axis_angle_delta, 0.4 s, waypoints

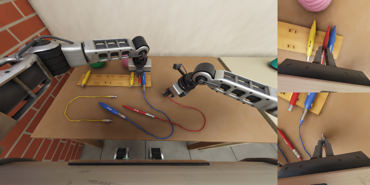R 402 -149 40, 23 36 -90, 63 -76 -15, 11. L 523 -6 60, 25 -1 -97, -3 -100 0, 13. Base. Head 0 54. Camera 113 0 452, 59 0 -81, 0 -100 0

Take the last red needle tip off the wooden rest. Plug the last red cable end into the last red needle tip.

right position: -1.4 0.2 -0.2; rotation: 0.16 0.10 -0.98 17.5; gripper: 0.0
left position: -1.1 -7.5 -1.1; rotation: -0.10 -0.99 0.05 0.5; gripper: 0.0
base: 0.0 0.0 0.0
